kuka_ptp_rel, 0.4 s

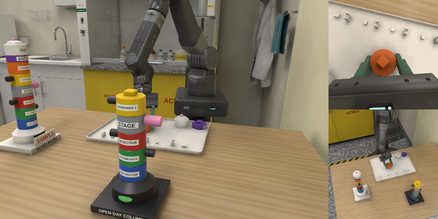R joints 39 46 101 73 27 -115, 467 -227 26, 56 11 -82, 19 -98 0, 55. Torso joints 480. Base. Camera 1275 -80 331, -95 -8 -28, -9 100 1

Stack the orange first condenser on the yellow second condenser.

PTP_REL {A1 -3.48, A2 -6.73, A3 -1.08, A4 -12.97, A5 1.91, A6 16.93}
GRIP(45.3)
